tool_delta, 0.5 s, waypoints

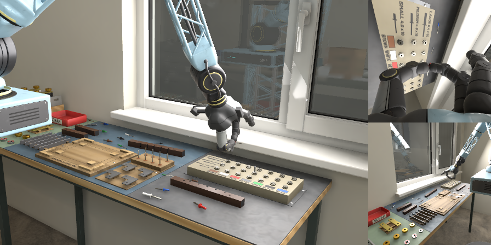R 168 394 1163, 36 84 41, 38 -53 76, 0, tips 0 -14 157, 30 95 176, 0 9 160, -30 95 176. Camera 509, 1 27 96, 100 -2 0

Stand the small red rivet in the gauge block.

R480489496477487570501t500504498i500500500m500493496r500500500
